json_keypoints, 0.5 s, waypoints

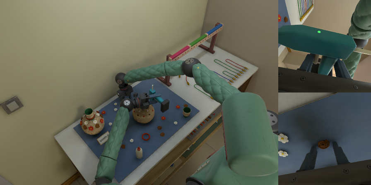R 912 -170 807, -26 2 -96, -7 -100 0, 41. L 655 -230 1020, -45 -89 0, -1 1 100, 45. Base. Camera 53 427 2083, 51 -42 -75, -67 -74 -4
{"right": {"points": [943.9, -172.1, 922.5, 914.5, -139.1, 806.8, 910.5, -200.2, 806.6]}, "left": {"points": [708.6, -123.2, 1019.4, 654.4, -230.2, 1052.1, 655.2, -230.7, 987.1]}, "base": [0.0, 0.0, 0.000]}

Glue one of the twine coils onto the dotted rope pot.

{"right": {"points": [942.1, -172.8, 919.3, 913.2, -142.8, 803.4, 909.6, -198.0, 803.3]}, "left": {"points": [707.5, -123.6, 1015.6, 653.3, -230.7, 1043.2, 654.0, -231.1, 988.2]}, "base": [0.0, 0.1, 0.000]}
